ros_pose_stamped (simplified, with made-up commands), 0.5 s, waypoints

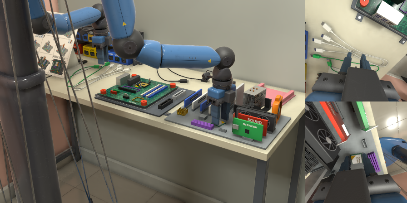R 340 -469 852, 0 0 -100, -97 24 0, 39. L 482 200 909, 0 0 -100, -97 -24 0, 29. Base. Camera -798 -1001 1489, 74 53 -42, 58 -82 -3
right_pose: {position: {x: 0.3398, y: -0.4687, z: 0.8516}, orientation: {x: -0.616, y: 0.788, z: 0.001, w: 0.000}}
right_gripper: {position: 0.0393}
left_pose: {position: {x: 0.4817, y: 0.1999, z: 0.9093}, orientation: {x: 0.788, y: -0.615, z: 0.002, w: 0.001}}
left_gripper: {position: 0.0294}
base: {forward: 0.0000, left: 0.0000, turn_left: 0.000}

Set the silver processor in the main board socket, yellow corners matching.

right_pose: {position: {x: 0.3399, y: -0.4681, z: 0.8414}, orientation: {x: -0.616, y: 0.788, z: 0.001, w: 0.000}}
right_gripper: {position: 0.0213}
left_pose: {position: {x: 0.4817, y: 0.1999, z: 0.9092}, orientation: {x: 0.788, y: -0.615, z: 0.002, w: 0.001}}
base: {forward: 0.0000, left: -0.0001, turn_left: 0.000}
